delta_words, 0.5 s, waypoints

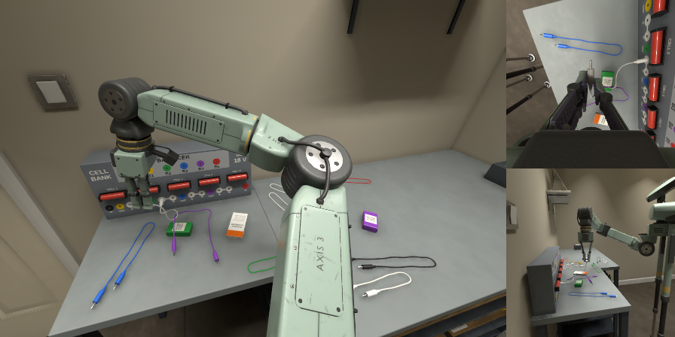R -267 339 399, -14 99 -2, -7 1 100, 10. Base. Camera 519, 0 53 85, 100 0 0

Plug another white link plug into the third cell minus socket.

R right 13 down 47 away 74 tipaway 1 cw 51 tipleft 2 close 10
